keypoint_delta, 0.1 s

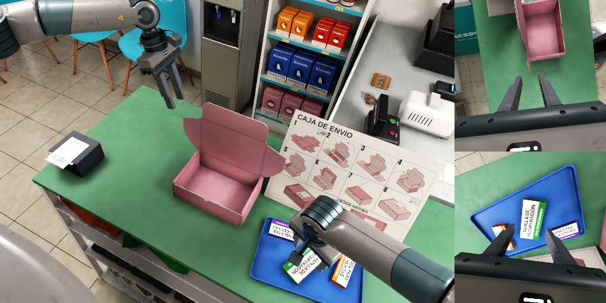R 265 814 365, 16 98 13, -62 0 78, 74. L -120 631 757, 25 96 -13, -45 0 -89, 40. Base. Camera 888, 4 75 66, 100 -6 0

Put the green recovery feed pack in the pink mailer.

R498523501 L500500500 B500500500
